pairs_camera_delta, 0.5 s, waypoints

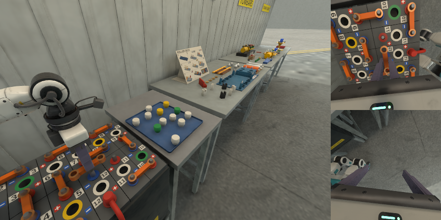R 492 101 315, 0 84 54, 99 -7 11, 128. L -251 172 429, 0 84 54, 73 37 -58, 17. Base. Camera 465, 0 -84 -54

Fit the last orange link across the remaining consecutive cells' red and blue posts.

R: position x=+0 y=+0 z=-1 rotation rx=+0.0 ry=-0.1 rz=+0.1 | L: position x=+30 y=-11 z=+28 rotation rx=+0.6 ry=+0.9 rz=+0.4 grip=-17 | base forward=+0 left=+0 turn_left=+0.0
